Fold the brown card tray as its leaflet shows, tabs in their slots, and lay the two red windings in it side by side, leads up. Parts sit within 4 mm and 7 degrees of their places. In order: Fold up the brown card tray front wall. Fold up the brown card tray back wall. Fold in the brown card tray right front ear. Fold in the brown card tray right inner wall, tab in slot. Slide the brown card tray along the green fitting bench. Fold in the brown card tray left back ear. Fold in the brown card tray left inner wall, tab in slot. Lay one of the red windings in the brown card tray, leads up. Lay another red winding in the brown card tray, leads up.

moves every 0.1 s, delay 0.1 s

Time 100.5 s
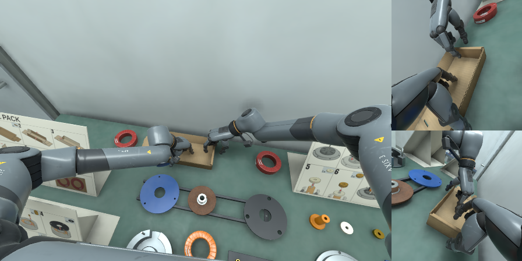C552 R522666352487599489403489521036t517511624i527582625m506545570r487540564e587567298 L486675345489599487432483429070t515512622i529394623m506456575r487460567e404589290 E506552

R531486492503510501500t500485499i502516499m500499504 L512510493
R536488490501512501500t500487499 L523510489i500498499
R537489489501512500500t500491498i501505499 L531510486i500496498e522511510
R538489488502511500500 L534510486e525510511
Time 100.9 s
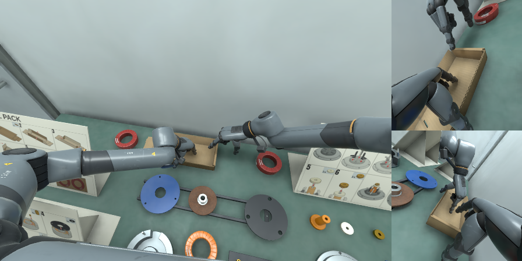C552 R533658348484599499406486532066t517492623i529604624m506544575r487540566e604560288 L492675344489599488433483428070t517513622i529397624m506456575r487460567e408591290 E506552

R537488489502511501500 L534510487i501494497
R536488490501512500500t500499500 L534510487i501493497
R535489490501512500500 L533510487
R535489490502511500500 L532510487i501493496
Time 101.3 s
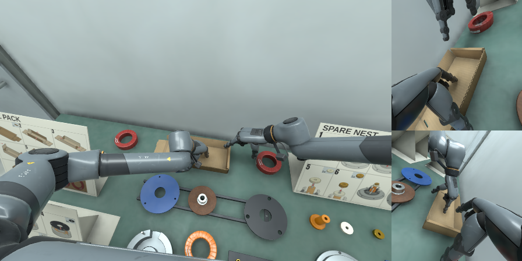C552 R549652343485599505413485548071t517487622i529605624m506544575r487540567e617555275 L505675340489599487433483428071t517513622i529395624m506456575r487460567e416596293 E506552

R536489490502511500500 L532510487
R536488490501511500500 L533509487
R530490492501510500500 L530509488
R516496496 L521509491
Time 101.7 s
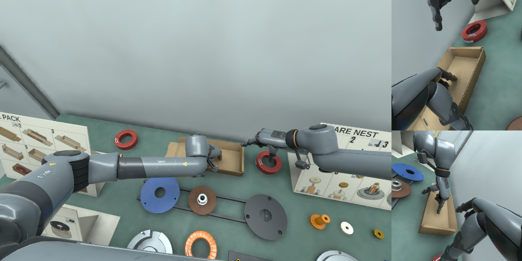C552 R564646338487599510423483561071t517487622i529604624m506544575r487540567e625550260 L519675335489599487433483428073t517513622i529392622m506456575r487460567e426600294 E506552

R505501500 L512509494
Li500497498
Li500497498
Li500498498
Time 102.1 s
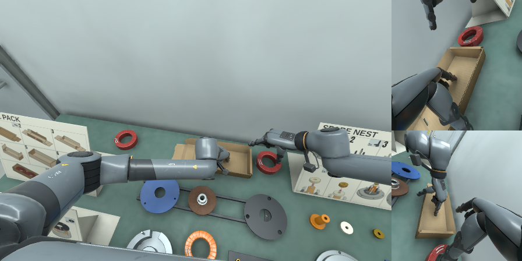C552 R568645337487599511426483565071t517487622i529604624m506544575r487540567e627549256 L526675334489599487433483428073t517513622i529391622m506456575r487460567e431601294 E506552

hold
hold
Li500498498
R501501502 L499509497i500499499
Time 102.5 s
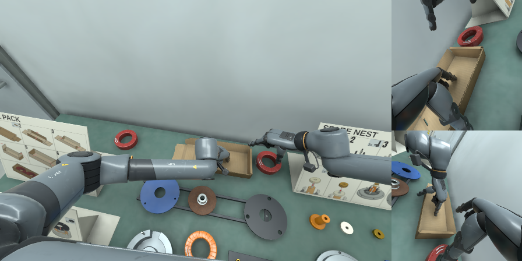C552 R568645337487599511425483564071t517487622i529604624m506544575r487540567e626549256 L525675334489599487433483428073t517513622i529391622m506456575r487460567e431601294 E506552

R502500502 Li500499499
Li500499499
Li500499499
Li500499499
Li500499499
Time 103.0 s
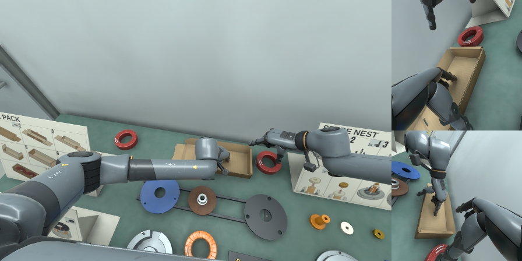C552 R569644337487599511425483564071t517487622i529604624m506544575r487540567e626549256 L526675333489599487433483428072t517513622i529392623m506456575r487460567e431601294 E506552

hold
Li500500499
hold
hold
hold
Li500500499
hold
hold
hold
Li500500499
hold
hold
Li500500499
Li500500499
Li500500499
Li500501499
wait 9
R491503508500505501500 L498495497t500490502i500504501e501492508
R481505514501511501500 L498481497t500485502i499510502
R476505516501513500500 L499469501t500483501i499513501
R476504515501513500500 L497466503499502501500t500489500i499509499
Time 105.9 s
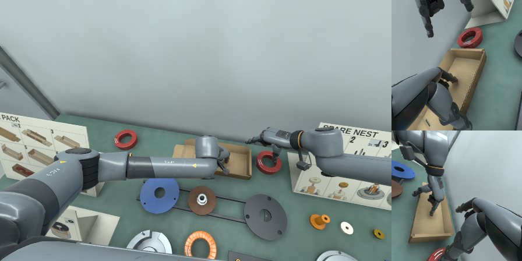C552 R565646340487598513431482570071t517487622i529604624m506544575r487540567e626552257 L525672332487598486433481428060t517505623i528400625m506456575r487460567e430599295 E506552

R476504514501512500500 L488471510501503500500i500506498
R476504514501512500500 L478479518502504498500t500498500i500502499
R476504515501513500500 L471489525502505497500i500504500
R476504515501513500500 L467497528502506497500
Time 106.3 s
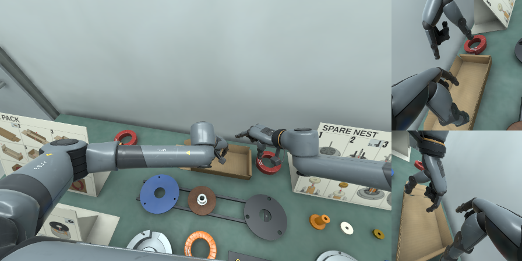C552 R555647346490598515445481582071t517487622i529604624m506544575r487540567e623562261 L520659337487598488430483431044t517494623i527410625m506456575r487460567e423593298 E506552

R476505515501512500500 L466500530503506496500
R477506515501512500500 L466500529503506496500
R477509515502512500500 L466500528503506496500e480482499
R478514513502512500500 L466500529503506496500
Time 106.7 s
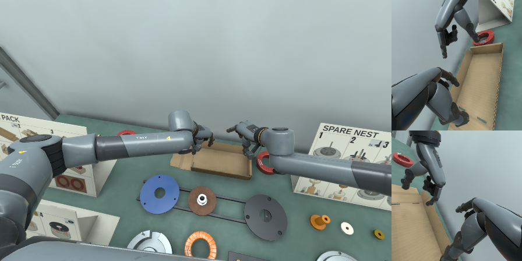C552 R545650353492598518462481590071t517487622i529604624m506544575r487540567e618572266 L506659349492599493423489437042t517494623i527413625m506456575r487460567e413588296 E506552

R485524509501508500500 L467504529503505497500
R493532505 L470508528503504498500
R498534501500501500500 L475514524501503498500
R500531499 L481519520
